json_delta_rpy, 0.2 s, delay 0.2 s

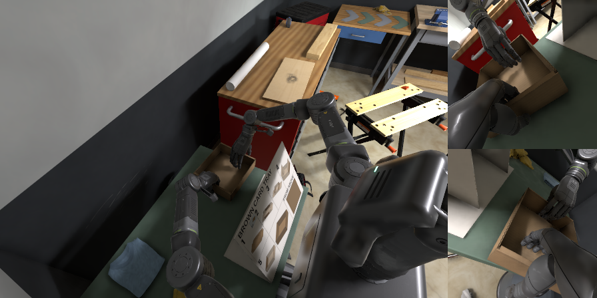R 395 -436 831, -6 -2 -100, 19 98 -3, 83, tips 15 -1 125, 21 95 126, 4 97 125, -13 96 122, -27 97 106. L 456 -222 823, -1 -6 -100, 10 99 -6, 10, tips 15 -41 123, 21 -66 125, 4 -67 124, -12 -67 122, -28 -67 109. Base. Camera 167 184 1689, 31 -57 -76, -89 -46 -2

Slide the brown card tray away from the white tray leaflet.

{"right": {"position": {"x": 0.4, "y": -0.1, "z": 1.6}, "rotation": {"roll": -0.5, "pitch": -0.7, "yaw": 1.7}, "grip": 0.74, "thumb": {"thumb_x": 0.0, "thumb_y": 2.0, "thumb_z": 0.0}, "index": {"index_x": 0.0, "index_y": -2.7, "index_z": 0.0}, "middle": {"middle_x": 0.0, "middle_y": -3.1, "middle_z": 0.0}, "ring": {"ring_x": 0.0, "ring_y": -2.1, "ring_z": 0.1}, "little": {"little_x": 0.1, "little_y": -3.5, "little_z": 1.0}}, "left": {"position": {"x": -0.5, "y": 0.7, "z": 17.0}, "rotation": {"roll": -0.8, "pitch": 0.0, "yaw": 0.7}, "grip": 0.38, "thumb": {"thumb_x": 0.0, "thumb_y": 4.2, "thumb_z": 0.6}, "index": {"index_x": 0.0, "index_y": -4.3, "index_z": 0.1}, "middle": {"middle_x": 0.0, "middle_y": -5.2, "middle_z": 1.2}, "ring": {"ring_x": 0.0, "ring_y": -4.3, "ring_z": 0.1}, "little": {"little_x": 0.1, "little_y": -4.5, "little_z": 0.1}}}
